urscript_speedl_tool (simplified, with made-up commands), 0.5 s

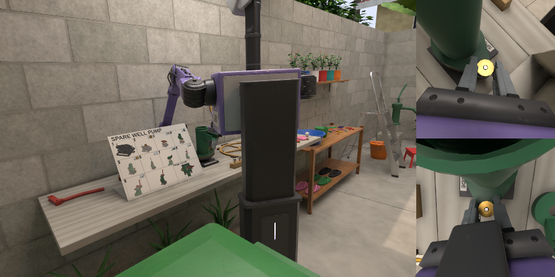R 0 398 1444, -25 90 -36, -82 0 58, 28. L -113 398 1348, 72 69 -10, -14 0 -99, 29. Base. Camera 1282, -1 23 97, 100 5 0

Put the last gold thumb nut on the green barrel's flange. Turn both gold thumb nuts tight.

right: speedl(in_tool([-0.002, 0.004, -0.001, -0.62, 0.00, 1.28]), a=5)
right: rq_move(209)
left: speedl(in_tool([0.001, -0.003, 0.003, -1.01, 0.00, 0.96]), a=5)
left: rq_move(209)
set_base([0.000, 0.000, -0.002])
